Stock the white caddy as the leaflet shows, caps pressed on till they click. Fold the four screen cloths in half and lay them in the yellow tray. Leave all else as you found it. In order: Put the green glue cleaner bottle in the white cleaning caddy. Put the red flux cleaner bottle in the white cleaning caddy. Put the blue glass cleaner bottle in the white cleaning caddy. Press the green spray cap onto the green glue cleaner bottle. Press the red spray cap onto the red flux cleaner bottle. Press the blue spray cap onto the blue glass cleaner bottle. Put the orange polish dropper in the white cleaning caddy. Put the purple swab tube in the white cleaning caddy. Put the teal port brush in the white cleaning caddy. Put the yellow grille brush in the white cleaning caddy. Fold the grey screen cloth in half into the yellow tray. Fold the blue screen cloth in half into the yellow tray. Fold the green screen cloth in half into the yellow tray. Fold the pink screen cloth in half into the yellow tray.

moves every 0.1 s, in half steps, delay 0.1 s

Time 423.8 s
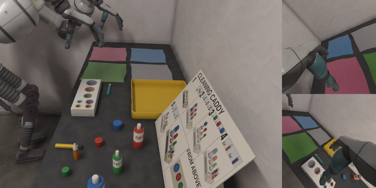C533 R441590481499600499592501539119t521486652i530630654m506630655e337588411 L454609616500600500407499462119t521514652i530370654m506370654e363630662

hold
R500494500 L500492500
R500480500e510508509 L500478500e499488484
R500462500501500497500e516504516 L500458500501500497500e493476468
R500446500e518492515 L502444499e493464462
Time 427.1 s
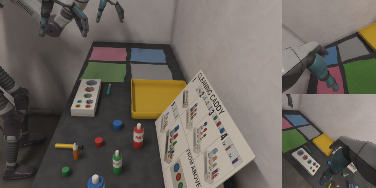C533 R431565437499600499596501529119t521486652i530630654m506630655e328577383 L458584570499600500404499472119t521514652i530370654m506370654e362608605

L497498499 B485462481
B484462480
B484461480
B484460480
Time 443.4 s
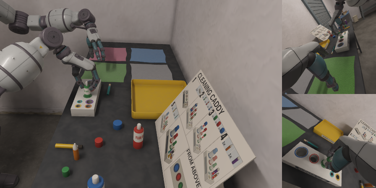C533 R443634463501600500600499503020t521538653i529578654m506579654e351613373 L440632544514596478450526582119t521514652i530370654m506370654e313602594

R500510500
R500512500
R500512500
R500512500e501500496
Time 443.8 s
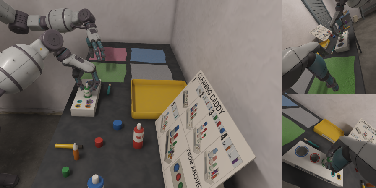C533 R443636463502600500600498503020t521538652i529578654m506579654e350614373 L440632544514596478450526582119t521514652i530370654m506370654e313602594

R500500500
hold
R502500499
hold
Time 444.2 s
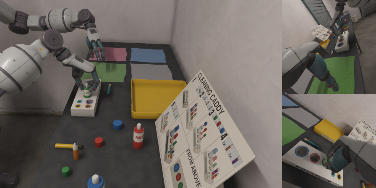C533 R444636463501600500600499503020t521538652i529578654m506579654e351614372 L440632544514596478450526582119t521514652i530370654m506370654e313602594

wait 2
Rt500508498i500495499m500497499
Rt500501500i500499500m500499500
Rt500499500i500501500m500501500
hold
Rt500500499i500501500m500501500
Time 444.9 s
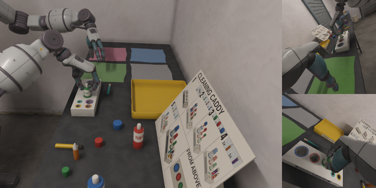C533 R443636463501600500600499503023t521536653i530580654m506580654e351614372 L440632544514596478450526582119t521514652i530370654m506370654e313602594

Rt500499500i500501500m500501500
Rt500496500i500505500m500505500
Rt500490501i500509500m500510500
Rt500488500i500511500m500511500
Rt500488500i500512500m500511500
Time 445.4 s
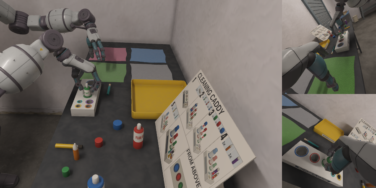C533 R443636462501600500600499503041t521527653i530589654m506590654e351614372 L440632544514596478450526582119t521514652i530370654m506370654e313602594

Rt500489500i500510500m500510500
Ri500507500
hold
hold
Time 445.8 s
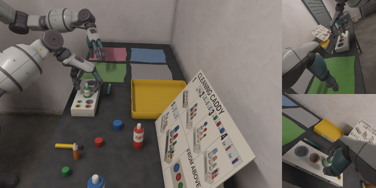C533 R443636463501600500600499503061t521517653i530598654m505599654e351614372 L440632544514596478450526582119t521514652i530370654m506370654e313602594

hold
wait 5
R500480500
R500456500
R500432500
